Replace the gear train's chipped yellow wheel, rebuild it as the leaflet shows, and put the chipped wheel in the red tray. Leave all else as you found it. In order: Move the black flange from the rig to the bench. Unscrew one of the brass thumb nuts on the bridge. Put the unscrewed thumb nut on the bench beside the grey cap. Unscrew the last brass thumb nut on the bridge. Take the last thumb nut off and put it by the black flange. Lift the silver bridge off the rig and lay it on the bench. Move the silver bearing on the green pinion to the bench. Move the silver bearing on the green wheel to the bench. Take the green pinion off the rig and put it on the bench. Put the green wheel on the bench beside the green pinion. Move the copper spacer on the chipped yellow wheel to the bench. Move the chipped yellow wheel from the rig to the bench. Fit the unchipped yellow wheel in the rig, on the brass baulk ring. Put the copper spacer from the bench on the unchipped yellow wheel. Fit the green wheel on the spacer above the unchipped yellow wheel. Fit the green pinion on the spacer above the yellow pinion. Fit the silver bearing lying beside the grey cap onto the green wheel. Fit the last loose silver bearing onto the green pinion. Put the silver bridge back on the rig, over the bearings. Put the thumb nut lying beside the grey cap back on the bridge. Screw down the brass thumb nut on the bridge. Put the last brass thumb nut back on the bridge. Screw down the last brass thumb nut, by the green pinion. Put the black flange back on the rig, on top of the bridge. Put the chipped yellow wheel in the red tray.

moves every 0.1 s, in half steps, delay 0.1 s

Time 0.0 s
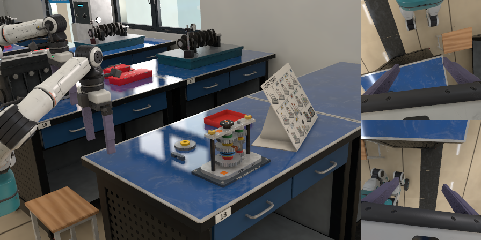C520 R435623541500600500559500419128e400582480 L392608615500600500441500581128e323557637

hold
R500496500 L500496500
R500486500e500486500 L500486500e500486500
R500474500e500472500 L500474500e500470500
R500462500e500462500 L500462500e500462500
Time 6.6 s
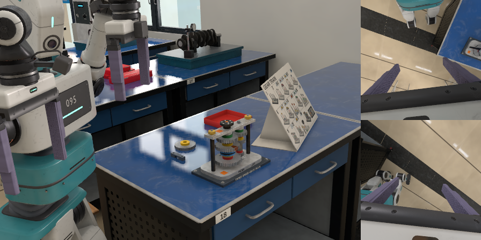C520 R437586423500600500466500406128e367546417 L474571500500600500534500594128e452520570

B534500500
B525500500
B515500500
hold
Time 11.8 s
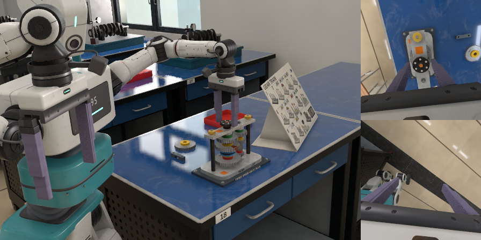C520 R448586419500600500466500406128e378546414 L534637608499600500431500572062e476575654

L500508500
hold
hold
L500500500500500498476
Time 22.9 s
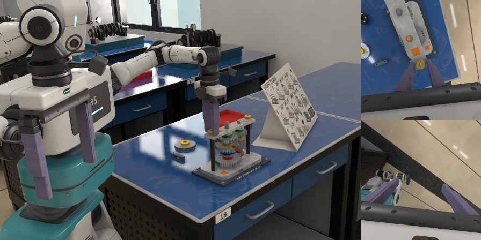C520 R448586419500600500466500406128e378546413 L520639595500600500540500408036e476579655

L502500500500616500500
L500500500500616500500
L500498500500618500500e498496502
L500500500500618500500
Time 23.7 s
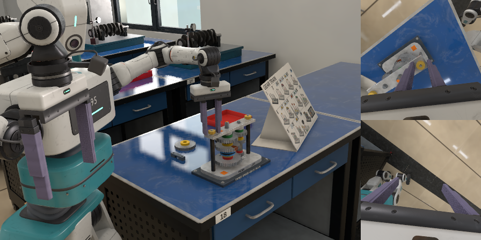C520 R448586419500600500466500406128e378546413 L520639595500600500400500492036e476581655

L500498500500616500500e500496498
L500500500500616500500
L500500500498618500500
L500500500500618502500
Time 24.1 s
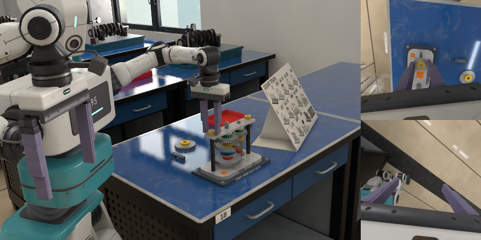C520 R448586419500600500466500406128e378546414 L520639595500600500432500573036e476581655

L500500500500616500500
L500500500500616500500e500494498
L500500500500616500500
L500498500500608500477
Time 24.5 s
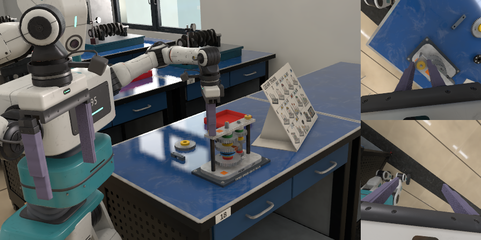C520 R448586419500600500466500406128e378546414 L520639595500600500514500599036e476580655

L500500500500568500500
hold
hold
hold
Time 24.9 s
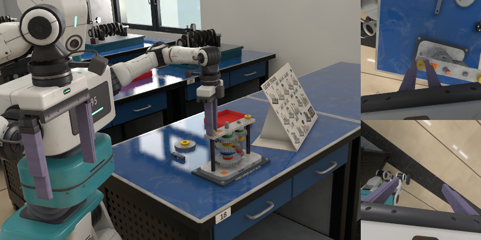C520 R448586420500600500466500406128e378546414 L520639595500600500543500590024e476581655

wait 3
L498500498500450500500
L498500498500400500500
L498500498500384500500
L498500498500382500500e500494498
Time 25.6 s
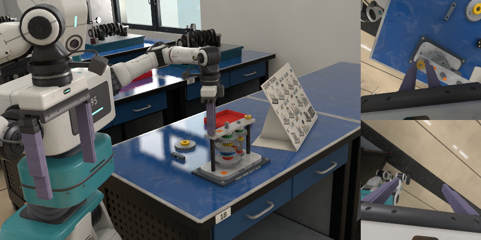C520 R448586420500600500466500406128e378546414 L520639595500600500496500600024e476581655

L498500498500380500500
L498500498500380500500
L498500498500382500500
L498500498500382500500
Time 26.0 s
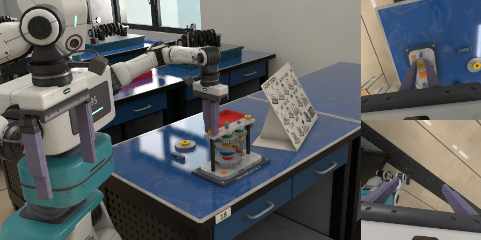C520 R448586420500600500466500406128e378546413 L520639595500600500420500560024e476581655

L498500498500382500500e500494498
L498500498500380502500
L498500498500380502500
L498500498500382500500
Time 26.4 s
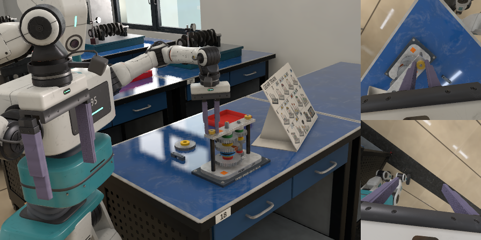C520 R448586420500600500466500406128e378546414 L520639595500600500403500474024e476580655

L498500498500382500500
L498500498500380502500
L498500498500380500500e498494502
L498500498500382500500
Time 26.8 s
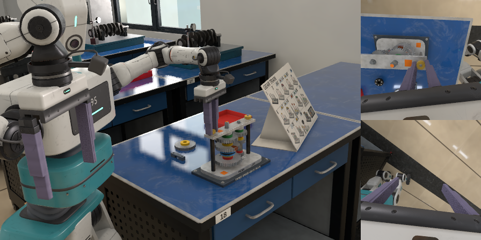C520 R448586420500600500466500406128e378546414 L520639595500600500460500408024e476580655

L498500498500382500500
L498500498500382500500
L498500498500382500500
L498500498500380500500e500494498
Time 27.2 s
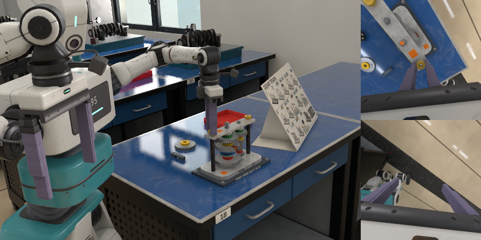C520 R448586420500600500466500406128e378546414 L520639595500600500536500407024e476580655

L498500498500380500500
L498500498500382500500
L498500498500382500500
L498500498500390500512
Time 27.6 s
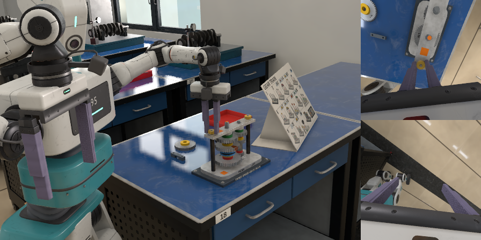C520 R448586420500600500466500406128e378546414 L520639595500600500595500470024e476580655

L498500498500432500500
L498500498500486500500
L498500498500548500500e498494502
L500500500500594500500
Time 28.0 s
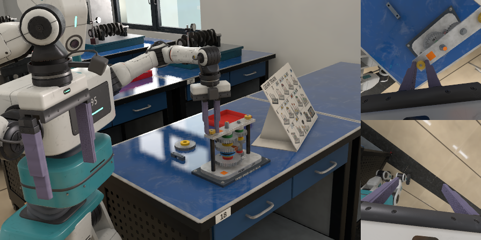C520 R448586420500600500466500406128e378546414 L520639595500600500598500519034e476580655

L500500500498612500500
L500500500500616500500
L500500500500618500500
L500500500500618500500
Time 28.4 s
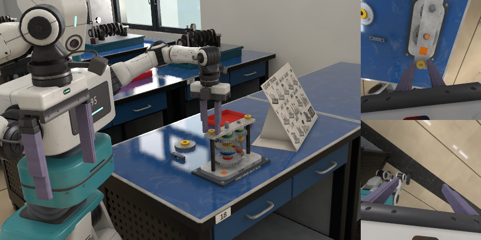C520 R448586420500600500466500406128e378546414 L520639595500600500582500443036e476580655

L500500500500616500500e498496502
L500500500500616500500
L500500500498616500500
L500500500500616500500
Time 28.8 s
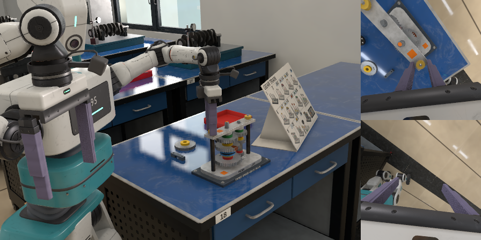C520 R448586420500600500466500406128e378546414 L520639595500600500507500400036e476579655

L500500500500616500500
L500500500500618500500
L500500500500616500500e498496502
L500500500500616500500
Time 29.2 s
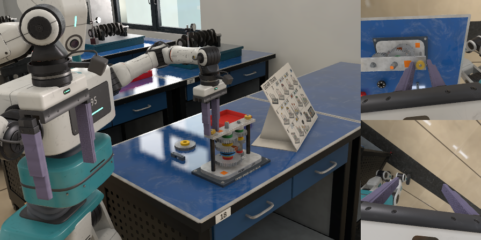C520 R448586419500600500466500406128e378546414 L520639595500600500426500432036e476581655

L500500500500618500500
L500500500500616500500
L500500500500616500500
L500500500500616502500e500498500
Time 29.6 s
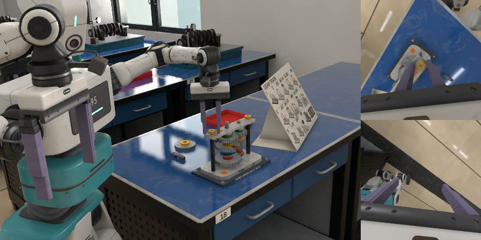C520 R448586419500600500466500406128e378546413 L520639595500600500401500515036e476580655

L500500500500616502500
L502500500500616500500
L500500500500618500500
L500500500500618500500e498496502
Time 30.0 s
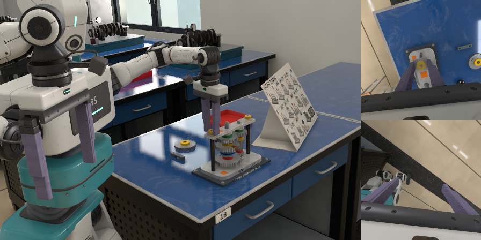C520 R448586419500600500466500406128e378546414 L520639595500600500459500591036e476581655

L500500500500616500500
L500500500500608500477
L500500500500566500500
L500500500500522500500
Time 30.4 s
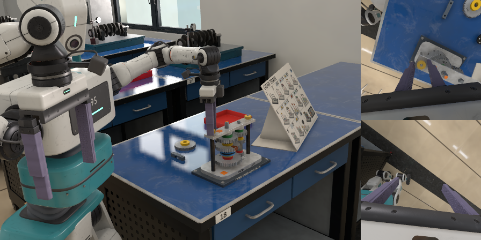C520 R448586419500600500466500406128e378546414 L520639595500600500539500592036e476581655

hold
L500500500500500500500
hold
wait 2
L498500498500450500500
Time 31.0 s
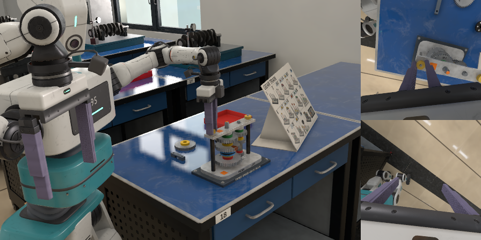C520 R448586420500600500466500406128e378546414 L520639595500600500543500590024e476581655

L498500498500400500500
L498500498500384500500
L498500498500382500500e498496502
L498500498500380500500
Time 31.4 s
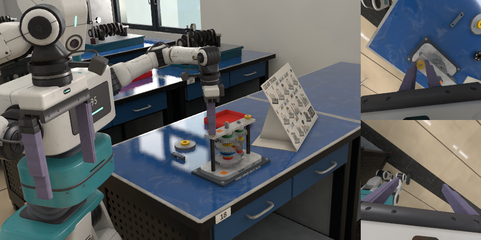C520 R448586420500600500466500406128e378546414 L520639595500600500475500597024e476580655

L498500498500382500500
L498500498500382500500
L498500498500380500500e498494502
L498500498500380500500
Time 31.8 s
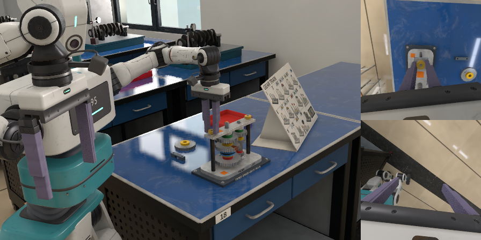C520 R448586420500600500466500406128e378546414 L520639595500600500414500550024e476581655

L498500498500382500500
L498500498498382500500
L498500498498382500500
L498500498500382500500
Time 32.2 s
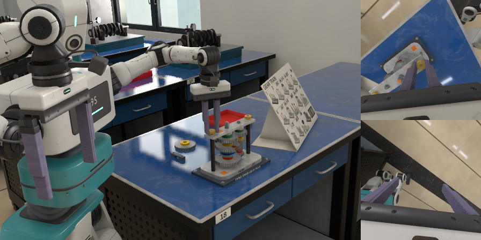C520 R448586420500600500466500406128e378546413 L520639595500600500411500454024e476580655

L498500498500380500500e500494498
L498500498500380500500
L498500498500382500500
L498500498500382500500
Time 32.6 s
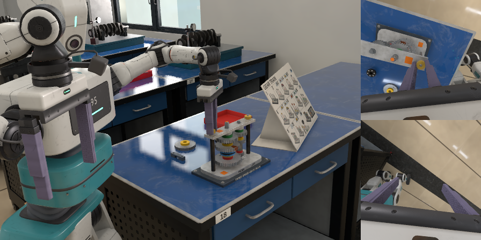C520 R448586420500600500466500406128e378546414 L520639595500600500481500402024e476580655

L498500498500380500500
L498500498500380500500e500494498
L498500498500382500500
L498500498500382500500
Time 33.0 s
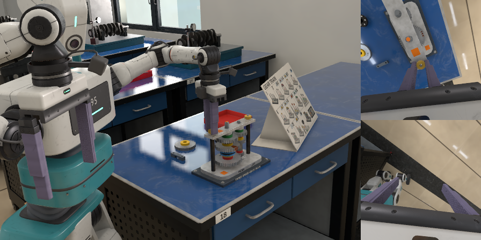C520 R448586420500600500466500406128e378546414 L520639595500600500556500417024e476580655

L498500498500382500500
L498500498500380500500
L498500498500388500512
L498500498500434502500e500496500
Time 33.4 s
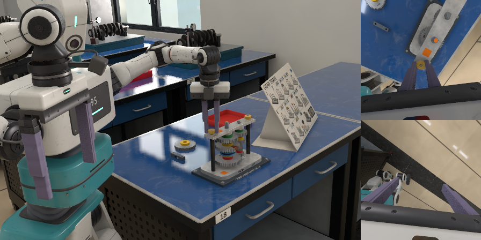C520 R448586420500600500466500406128e378546414 L520639595500600500600500503024e476580655

L498500498498488502500
L498500498498546500500
L500500500500592500500
L500500500500612500500
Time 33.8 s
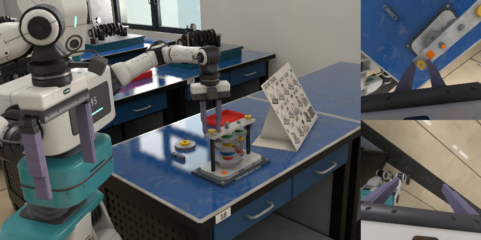C520 R447586419500600500466500406128e378546414 L520639595500600500600500495036e476580655

L500500500500618500500e498496502
L500500500500618500500
L500498500500616500500
L500500502500616500500
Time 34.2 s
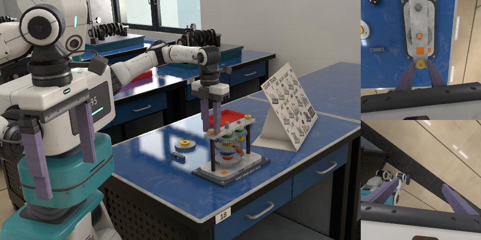C520 R448586419500600500466500406128e378546414 L520638595500600500567500426036e476579655

L500500500498616500500
L500500500500616500500e498496502
L500500500500618500500
L500500498500618500500
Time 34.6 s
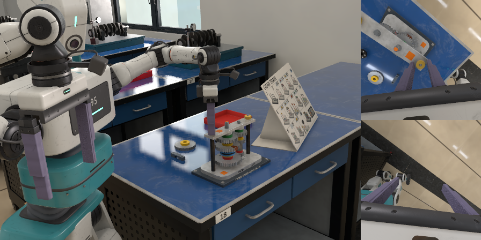C520 R448586420500600500466500406128e378546414 L520638595500600500474500403036e476579655

L500502500500616500500
L500500500498616500500
L500500500500616500500
L500500500500616500500e500498500
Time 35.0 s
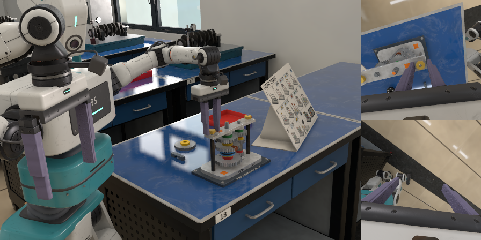C520 R448586419500600500466500406128e378546414 L520639595500600500413500450036e476580655

L500500500500616500500
L500500500500616500500
L500500500500618500500
L502500500500618500500e500494498
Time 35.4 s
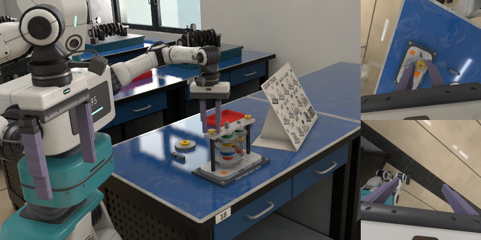C520 R448586419500600500466500406128e378546413 L520639595500600500411500547036e476581655

L500500502500616500500
L500498500500616500500
L500500500500616500500
L500500500500616500500
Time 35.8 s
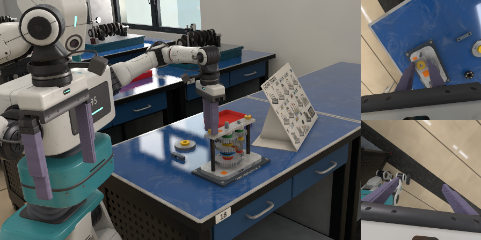C520 R448586419500600500466500406128e378546413 L520638595500600500470500595036e476580655

L500500500500608500477
L500500500500568500500
hold
hold
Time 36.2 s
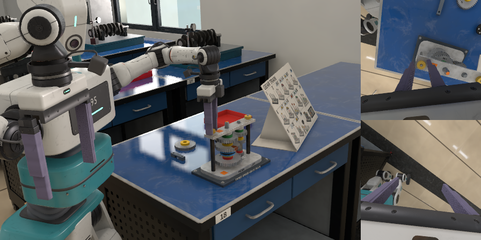C520 R448586420500600500466500406128e378546413 L520639595500600500543500590025e476581655

hold
L498500498500500500500
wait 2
L498500498500450500500
L498500498500400500500e500494498
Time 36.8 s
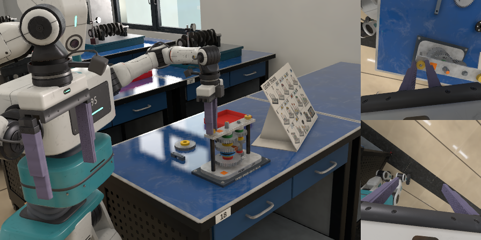C520 R448586420500600500466500406128e378546414 L520639595500600500538500592024e476581655

L498500498500384500500
L498500498500382500500
L498500498500380500500
L498500498500380500500
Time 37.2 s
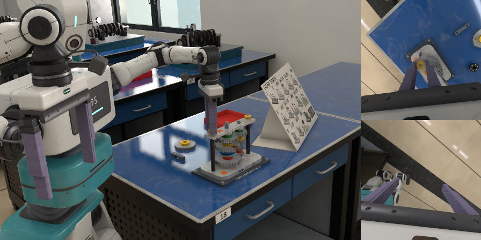C520 R448586420500600500466500406128e378546414 L520638595500600500454500589024e476581655

L498500498500382500500e500494498
L498500498500382502500
L498500498500380502500
L498500498500380500500
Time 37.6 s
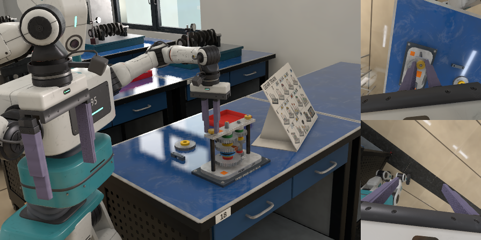C520 R448586420500600500466500406128e378546414 L520638595500600500402500519024e476580655

L498500498500382500500
L498500498500382500500e498494502
L498500498500380500500
L498500498500380500500
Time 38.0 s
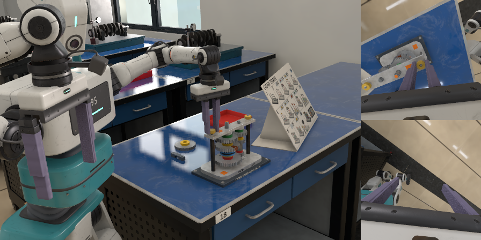C520 R448586420500600500466500406128e378546414 L520638595500600500424500435024e476580655

L498500498500382500500
L498500498500382500500
L498500498500380500500e498496502
L498500498500380500500
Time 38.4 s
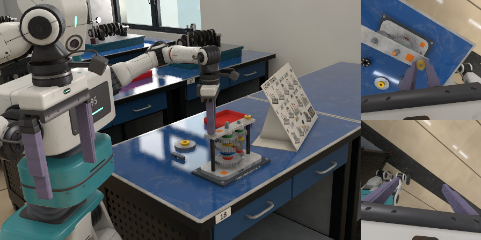C520 R448586420500600500466500406128e378546414 L520638595500600500503500400024e476580655

L498500498500380500500
L498500498500380500500
L498500498500382500500
L498500498500382500500e498494502
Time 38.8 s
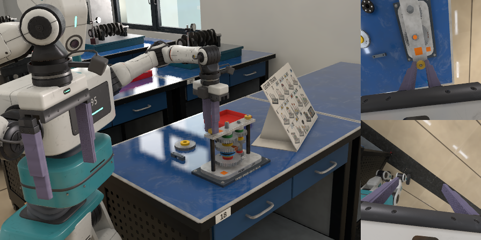C520 R448586420500600500466500406128e378546414 L520638595500600500573500432024e476580655

L498500498500380500500
L498500498500390500511
L498500498500434500500
L498500498500486500500
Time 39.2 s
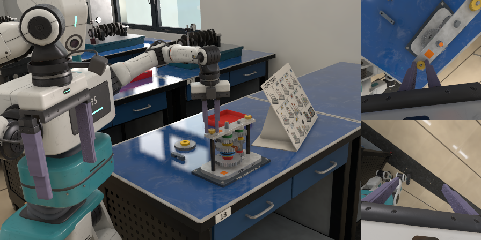C520 R448586420500600500466500406128e378546414 L520638595500600500599500517024e476579655

L498500498500544500500
L500500498500588500500
L500500500500606500500
L500500500498610500500e498498500
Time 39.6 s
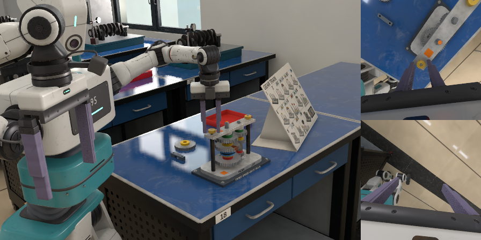C520 R447586419500600500466500406128e378546413 L520638595500600500599500486035e476580655

L500500500500610500500
L500500500500610500500
L500500500500610500500
L500500502500608500500
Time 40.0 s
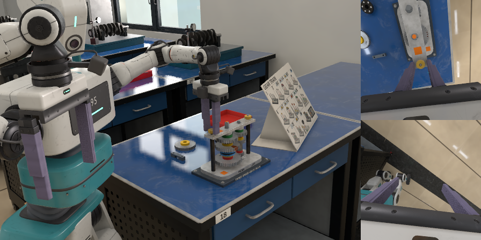C520 R448586419500600500466500406128e378546414 L520638595500600500546500411035e476580655

L500500502500610500500e498494500
L500500500500610500500
L500500498498610500500
L500502500500610500500
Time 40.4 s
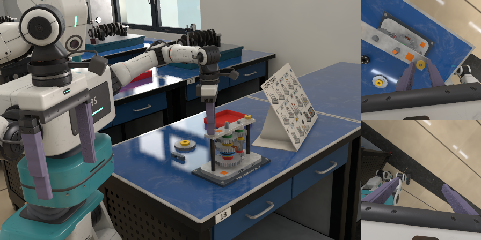C520 R448586419500600500466500406128e378546414 L520638595500600500465500406035e476580655

L500500500500610500500
L500500500500610500500
L500500500500608500500
L500500500500608500500e500494498
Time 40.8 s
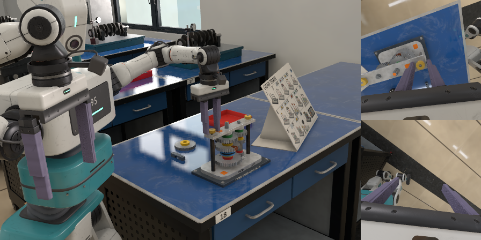C520 R448586419500600500466500406128e378546414 L520638595500600500407500464035e476580655

L500500500500610500500
L500498500500610500500
L500500500500610500500
L500500500500610500500
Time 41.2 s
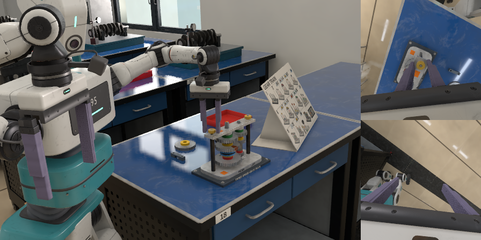C520 R448586419500600500466500406128e378546414 L520638595500600500407500536035e476580655

L500500500500610500500
L500500500500602500478
L500500502500562500500
L500500500500522500500
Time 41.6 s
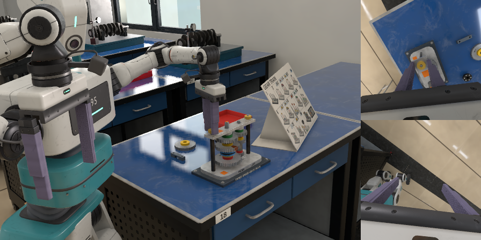C520 R448586419500600500466500406128e378546414 L520638595500600500463500593035e476581655

hold
hold
hold
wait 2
L500500498500452500500e500492498
